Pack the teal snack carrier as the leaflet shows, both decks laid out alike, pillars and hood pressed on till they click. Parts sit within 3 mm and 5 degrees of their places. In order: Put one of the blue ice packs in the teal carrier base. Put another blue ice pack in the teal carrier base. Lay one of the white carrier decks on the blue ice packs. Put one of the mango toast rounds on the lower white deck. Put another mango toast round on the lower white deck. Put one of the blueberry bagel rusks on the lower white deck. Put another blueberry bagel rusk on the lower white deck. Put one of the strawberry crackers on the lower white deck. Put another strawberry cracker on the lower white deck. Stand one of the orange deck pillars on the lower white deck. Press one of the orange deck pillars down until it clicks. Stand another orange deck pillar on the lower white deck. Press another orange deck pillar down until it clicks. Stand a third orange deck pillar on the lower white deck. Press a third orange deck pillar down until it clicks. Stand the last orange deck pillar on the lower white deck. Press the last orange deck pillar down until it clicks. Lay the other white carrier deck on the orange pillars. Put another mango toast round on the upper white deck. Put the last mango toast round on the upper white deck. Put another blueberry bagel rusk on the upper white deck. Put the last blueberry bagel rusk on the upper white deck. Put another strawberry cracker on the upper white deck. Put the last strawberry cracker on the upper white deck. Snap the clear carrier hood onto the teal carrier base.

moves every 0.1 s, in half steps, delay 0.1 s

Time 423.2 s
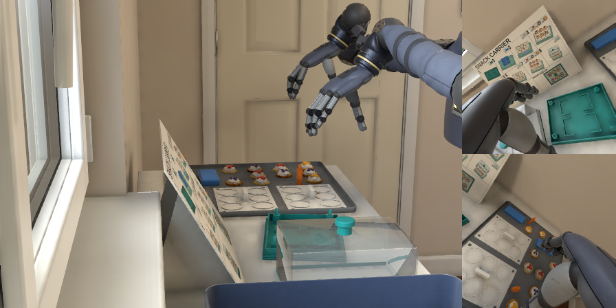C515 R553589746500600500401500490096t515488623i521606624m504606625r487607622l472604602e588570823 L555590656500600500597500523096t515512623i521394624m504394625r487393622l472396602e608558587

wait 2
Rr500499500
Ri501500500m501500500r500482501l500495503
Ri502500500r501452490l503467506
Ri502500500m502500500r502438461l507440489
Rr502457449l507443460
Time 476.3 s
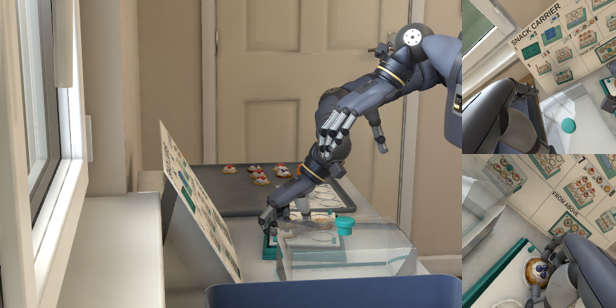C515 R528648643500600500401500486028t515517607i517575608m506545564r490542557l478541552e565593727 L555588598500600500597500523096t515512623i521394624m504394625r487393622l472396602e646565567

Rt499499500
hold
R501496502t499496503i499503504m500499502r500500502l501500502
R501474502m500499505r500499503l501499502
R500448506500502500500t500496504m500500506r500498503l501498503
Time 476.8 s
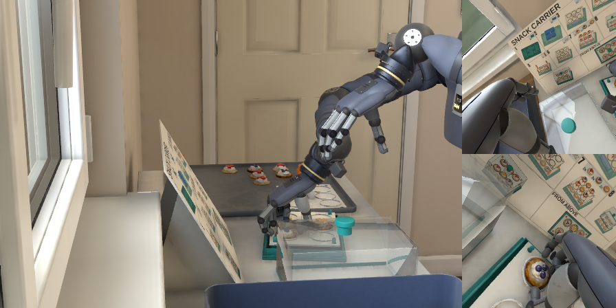C515 R528647643500600500401500486033t515514609i516581611m506544567r490541560l479540554e565593728 L555588598500600500597500523096t515512623i521394624m504394625r487393622l472396602e646565567

R501432523500506500500t500499502m500500505r500499503l500499503e483466520
R504428547500512500500t501500500m500500503l500500502e474452541
R504446578500514500500m500500502r500500502l500500502e470454563
R506468598502514499500r500500502
R508488607502514499500l500500501
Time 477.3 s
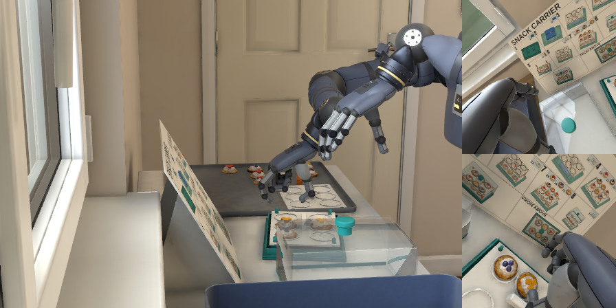C515 R529631656499600500400499494036t515512611i516582612m506544574r490539564l479538558e559584737 L555588598500600500597500523096t515512623i521394624m504394625r487393622l472396602e646565567

R508498610502514499500r500501501l500501501
R508502610500514497500r500501501e496504596
R509502608500514497500e501500597
R508502610502514499500e507500594
R508502610502514499500e514502593
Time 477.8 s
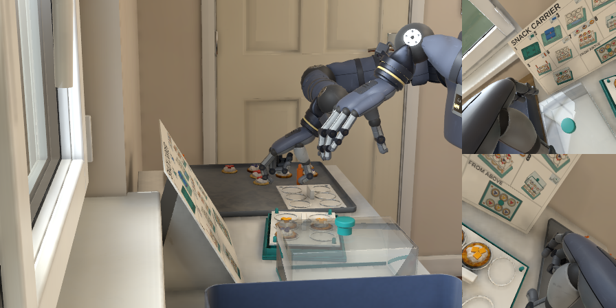C515 R531630685500600500400500507036t515512611i516582612m506544574r490540566l478539559e556584762 L555588598500600500597500523096t515512623i521394624m504394625r487393622l472396602e646565567

R508504610500514500500e521502595
R508504607500514500500e526496594
R508504607502514499500
R508502607502514499500
R509502608502514499500
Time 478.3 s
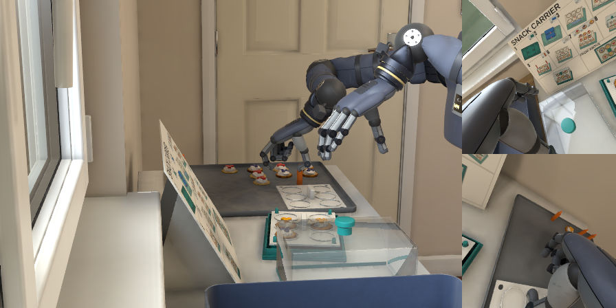C515 R533631718500600500402500522036t515512611i516582612m506544574r490540566l478539559e565584794 L555588598500600500597500523096t515512623i521394624m504394625r487393622l472396602e646565567

R509500608502514499500
R508500607502514499500e556484584
R508502607500514500500e563476583
R508502607500512500500e571484576
R508502607500512500500
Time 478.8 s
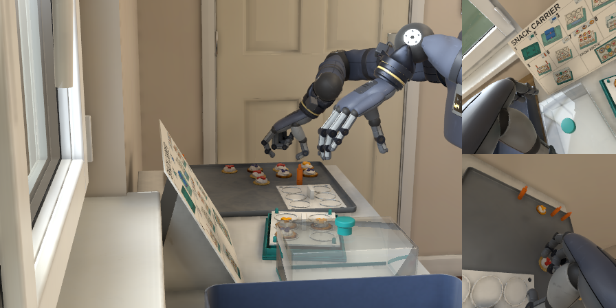C515 R534631745500600500406500533036t515512611i516582612m506544574r490540566l478539559e577581813 L555588599500600500597500523096t515512623i521394624m504394625r487393622l472396602e647565567

R508504607500514500500
R508508604502514499500
R508520601502514499500
R507534594500514500500
R504546566500512500500
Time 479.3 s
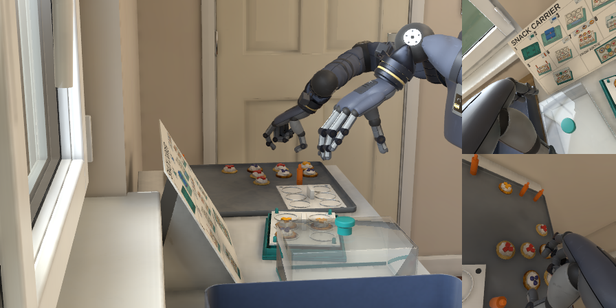C515 R536634773501600500411500545036t515512611i516582612m506544574r490540566l478539559e598576830 L555588599500600500597500523096t515512623i521394624m504394625r487393622l472396602e647565567

R502548533500508500500
R499532511
hold
hold
hold
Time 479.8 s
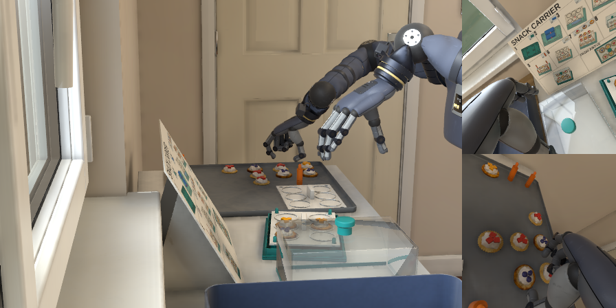C515 R536642780501600500413501549036t515512611i516582612m506544574r490540566l478539559e604576833 L555588598500600500597500523096t515512623i521394624m504394625r487393622l472396602e647565567

R501524502501500502500
R498548501
R498548501
R500536500
R501528502
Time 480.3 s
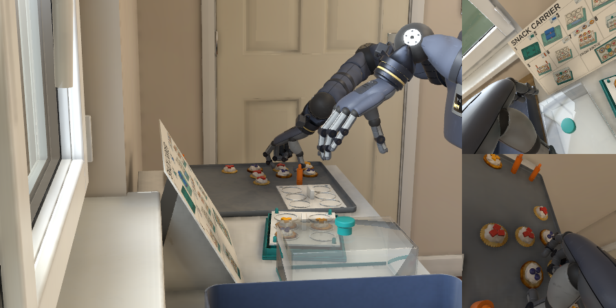C515 R536651781500600500413500549036t515512611i516582612m506544574r490540566l478539559e602578832 L555588599500600500597500523096t515512623i521394624m504394625r487393622l472396602e647565567

R500522500t500504496i500495496
R502516499t501505496
R500512500i501495496
Rt501504499i501496499
Rt501505499i501495500
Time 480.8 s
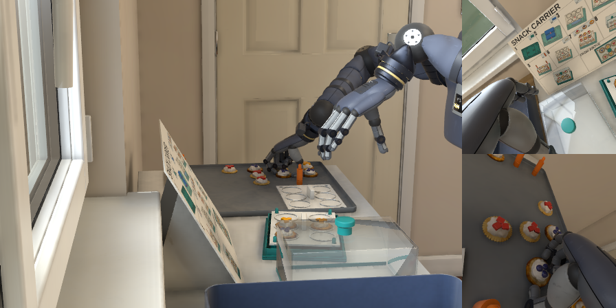C515 R536655781500600500413499549027t516517607i516576607m506544573r490540566l478539559e601580831 L555588599500600500597500523096t515512623i521394624m504394625r487393622l472396602e646565567

Rt500505499i500495500
Ri499500500
Rt499501499i500498499
R500498500t500503499i501496498m500500498r500500497l501500497
R500490500m500500497
R500472500i501495499r500500497
R502452499m500500497r500500497l500500498
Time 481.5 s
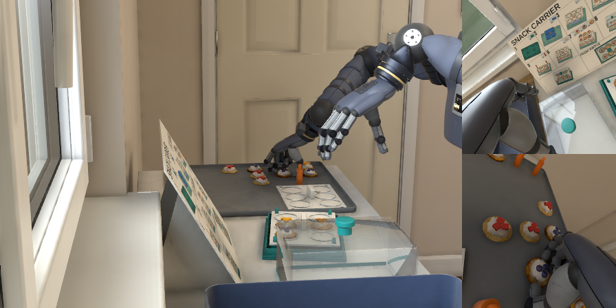C515 R536655781500600500413500549024t517519607i517574607m506544571r490540564l479539557e602580831 L555588599500600500597500523096t515512623i521394624m504394625r487393622l472396602e646565567

R502436487500494500500m500500497r500500497l500500498
R503428473500490500500t500503499i500497499m500500497r500500497l500500498
R507438444500486500500t500502499i500498499r500501498l500501498
R509454416500484500500l500501499e453506477
R510474401500484500500m500500501e436516463
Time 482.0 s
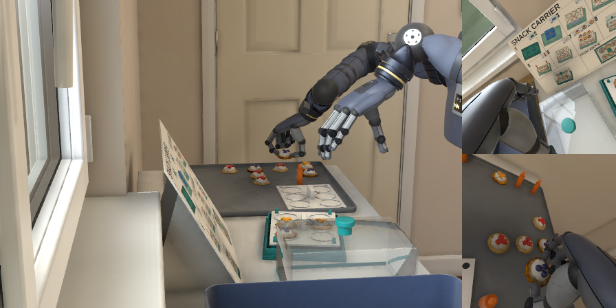C515 R537639774500600500410499543024t517519607i516574608m506544567r490540560l479540554e602577832 L555587599500600500597500523096t515512623i521394624m504394625r487393622l472396602e646565567

R510490396500484500500r500501501l500500501e428522454
R512500395500482500500e426524445
R510502396500482500500
R512502397499484498500i501496499
R513502396499484498500r499500499
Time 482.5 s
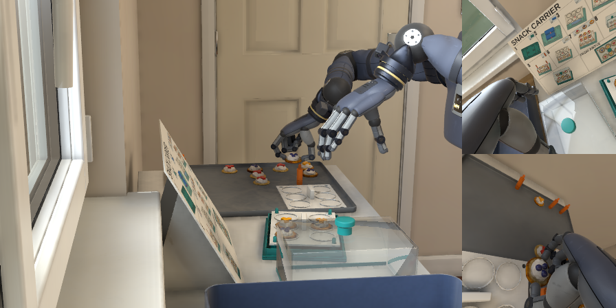C515 R540635746499600500404499528024t517520606i516574608m506544567r490542560l478540555e583582818 L555588599500600500597500523096t515512623i521394624m504394625r487393622l472396602e646565567

R512502395500484500500t500503499m500500499l500500499
R510502396500484500500t499501499i500497499e442518415
R513502396500484500500e448512413
R513502396500482500500t500501500m500500501r500500501l501500500e456514409
R513502396500482500500l501500501e463514408
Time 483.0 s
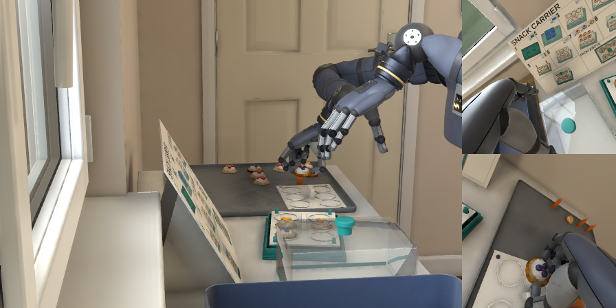C515 R544636717500600500401500513024t516520606i517574608m506544567r490541559l478540554e567589795 L555588599500600500597500523096t515512623i521394624m504394625r487393622l472396602e646565567

R510502396498484501500e468508408
R510502396498484501500
R513502396500484500500
R513506396500484500500
R511512403497484500500
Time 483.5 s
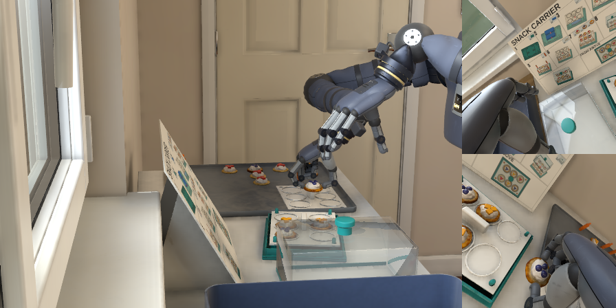C515 R548637686500600501400500496024t517519607i516574607m506544568r490542560l479540555e559592763 L555588599500600500597500523096t515512623i521394624m504394625r487393622l472396602e646565567

R508522424497486500500e500506439
R506528452498490501500
R503518479498494501500t499502499
hold
hold
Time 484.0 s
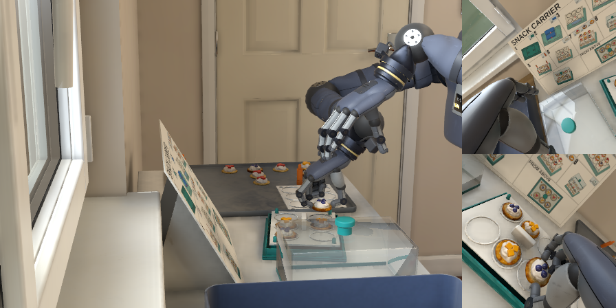C515 R550642671500600500401500486024t517519607i516574607m506544568r490542561l479540555e559594754 L555588598500600500597500523096t515512623i521394624m504394625r487393622l472396602e647565567

R500500500
R500502500
R498512501
R495522504
R498524504
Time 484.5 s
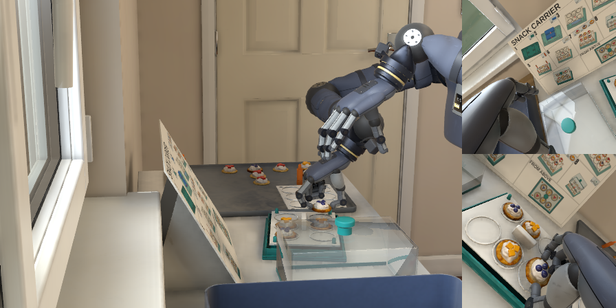C515 R550644671499600500401499486024t516519607i516574607m506544568r490542561l479540555e559595755 L555588598500600500597500523096t515512623i521394624m504394625r487393622l472396602e647565567

R500520503t500501500i500498500
R500514500i500499500
R500508500t500499500i500501500
Rt499498500i500502499
Rt499496502i500504500
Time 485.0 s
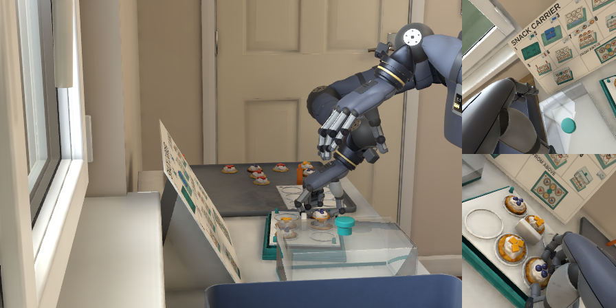C515 R550648671499600500401499486025t516519607i516574608m506544568r490542561l479540555e560597755 L555588598500600500597500523096t515512623i521394624m504394625r487393622l472396602e647565567

R500498500t500497501m500500502r500500502l500500502
Rt500498500m500500504
Rr500500502
Rr500499501
R500496500t500497504i499504505m500500502r500500502l500500501
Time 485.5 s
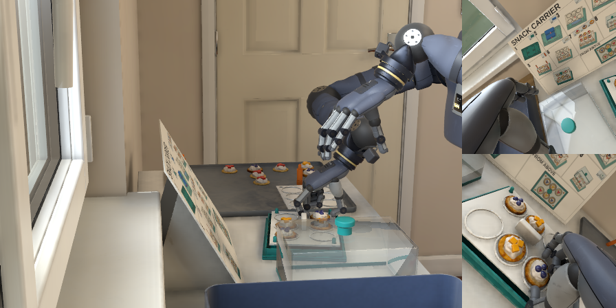C515 R549648671499600500401499486030t516516607i516578608m506544571r490541562l478540557e560597755 L555588598500600500597500523096t515512623i521394624m504394625r487393622l472396602e647565567

R500474500r500500502l501499502
R498456507m500500502r500500502l501499502
R488464542e491474539
R476480576r500499501l500500501
R469492596
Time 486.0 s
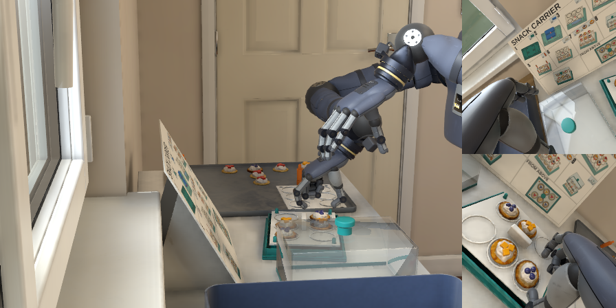C515 R548641677499600500401499486035t516513611i515582613m506544574r490541565l479539559e559593764 L555588598500600500597500523096t515512623i521394624m504394625r487393622l472396602e647565567

R468498601502500499500
R470502600e521484604
R471502599e528482600
R470502600e535480599
R467502600e541480594
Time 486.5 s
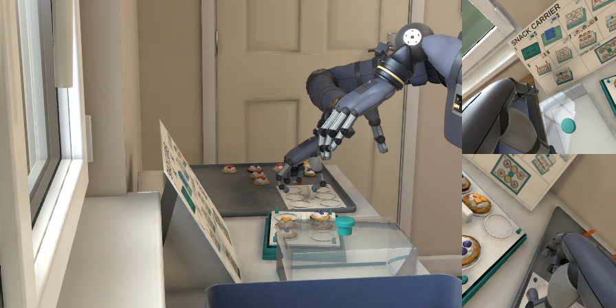C515 R540640701500600500401500486035t516513611i515582613m506544574r490540566l478539559e563590786 L555588598500600500597500523096t515512623i521394624m504394625r487393622l472396602e646565567

R467502600e547482589
R470502600e553480586
R471502599e555480576
R469502598e556478568
R467502600e556474562
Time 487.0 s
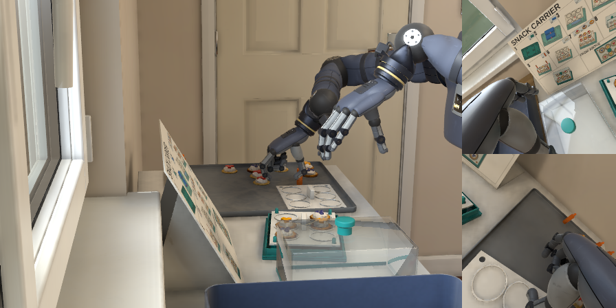C515 R530641731500600500401500486035t516513611i515582613m506544574r490540566l478539559e579583814 L555588599500600500597500523096t515512623i521394624m504394625r487393622l472396602e647565567

R470502600
R470502600
R470502597
R476504579
R483506557
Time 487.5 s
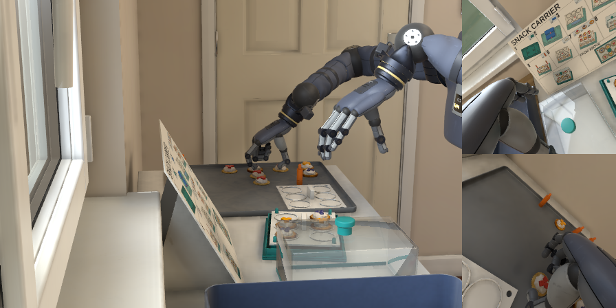C515 R521642758500600500401500486035t516513611i515582613m506544574r490540566l478539559e593578827 L555588599500600500597500523096t515512623i521394624m504394625r487393622l472396602e646565567

R489504530
hold
R500500500
hold
R500504500
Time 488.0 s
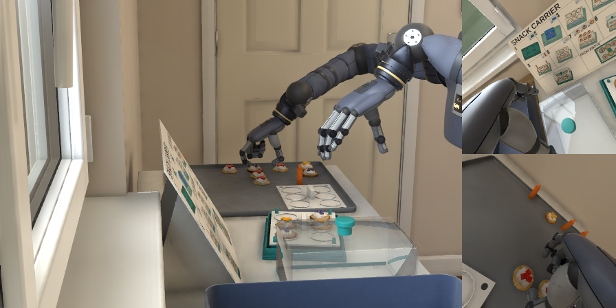C515 R519642763500600500401500486035t516513611i515582613m506544574r490540566l478539559e595577828 L555588598500600500597500523096t515512623i521394624m504394625r487393622l472396602e646565567

R500526500
R502548499
R502548499
R500538497
R500528500
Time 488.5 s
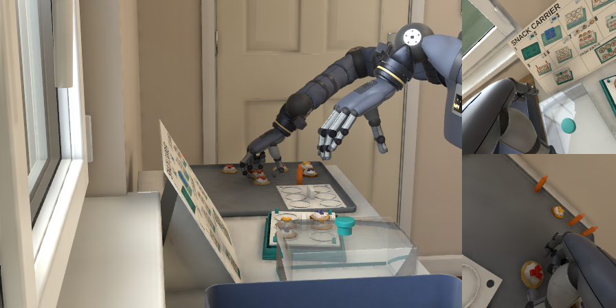C515 R519652763500600500401500486035t516513611i515582613m506544574r490540566l478539559e593581827 L555588599500600500597500523096t515512623i521394624m504394625r487393622l472396602e646565567

R500522500t500504495i500496495
R500516500i501495495
R501512502t501504496i501495496
R500508500t501504499i501496499
R501506502502500499500t501505500i501495500
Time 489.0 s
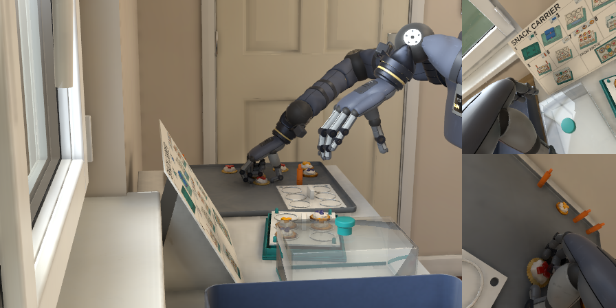C515 R519656763500600500401500486028t516517606i516576607m506544573r490540566l478539559e593582826 L555588599500600500597500523096t515512623i521394624m504394625r487393622l472396602e646565567

Ri500495500
Rt500501500i499500500
R501504502i500498499l500500499
R501500502t500503499i501496499m500500497r500500497l501500497
R501490502
R500470500m500500497r500500497
